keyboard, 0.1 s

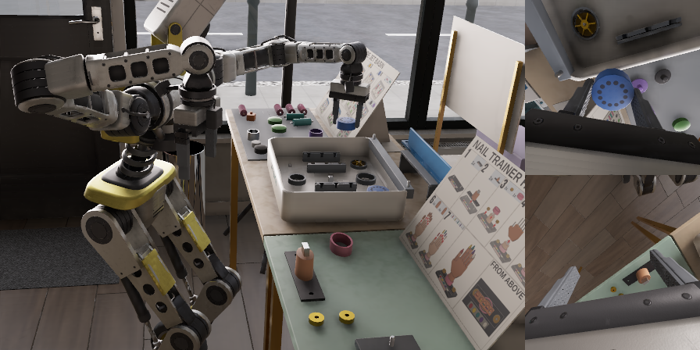R -109 475 1092, 0 100 0, 34 0 94, 110. L 277 611 1744, 0 100 0, -92 0 39, 58. Base. Camera 740, 2 42 91, 100 -4 0

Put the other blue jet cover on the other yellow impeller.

L> d8 f5 s21 x10
